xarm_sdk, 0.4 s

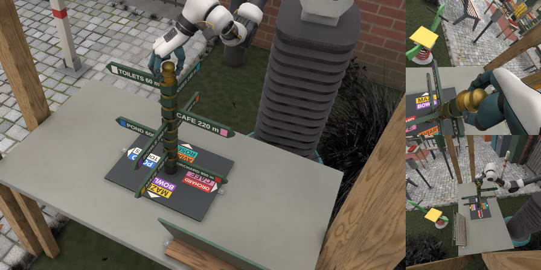R 598 -411 460, 0 1 -100, 61 -79 -1, 35, tips 15 22 124, 24 71 125, 6 72 125, -9 40 59, -21 39 53. Base. Camera 1460 -90 1187, -66 -16 -73, -28 96 4
arm.set_servo_cartesian([598.1, -411.4, 460.2, -179.5, -0.5, 37.7])
arm.set_gripper_position(307)
arm.move_thumb(14.8, 21.8, 124.0)
arm.move_index(24.1, 71.3, 125.3)
arm.move_middle(6.0, 71.8, 124.9)
arm.move_ring(-9.5, 40.0, 58.6)
arm.move_little(-21.0, 39.2, 53.1)
base.move(0.0, 0.0, 0.0)

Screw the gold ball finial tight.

arm.set_servo_cartesian([596.8, -412.2, 460.8, -179.9, 0.1, -5.5])
arm.set_gripper_position(174)
arm.move_thumb(15.9, 39.7, 120.1)
arm.move_index(23.1, 62.0, 123.5)
arm.move_middle(5.5, 62.7, 121.9)
arm.move_ring(-10.4, 40.8, 57.0)
arm.move_little(-21.4, 41.0, 51.3)
base.move(-0.2, 0.0, 0.0)
